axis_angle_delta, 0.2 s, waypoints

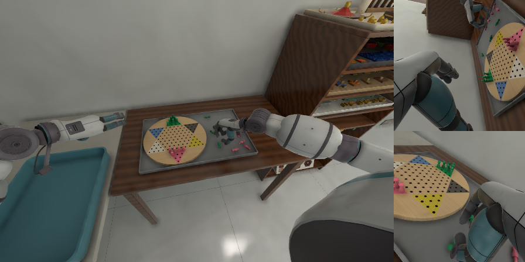R 598 -380 72, 5 23 -97, 99 13 8, 9, tips 24 37 133, 26 79 135, 8 54 93. L 730 112 266, 72 -24 -66, 12 97 -22, 119, tips 21 14 152, 30 -130 154, 6 -130 154. Base. Camera 187 -35 685, 62 -30 -72, -44 -90 0

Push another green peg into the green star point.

right position: -0.3 0.5 -0.1; rotation: 0.24 -0.06 -0.97 18.0; gripper: 0.9; thumb: 0.0 0.0 0.0; index: 0.0 -0.1 0.0; middle: 0.0 0.1 0.0
left position: 0.0 0.0 0.0; rotation: 0.73 -0.20 0.65 0.1; thumb: 0.0 0.0 0.0; index: 0.0 0.0 0.0; middle: 0.0 0.0 0.0
base: 0.0 0.0 0.0
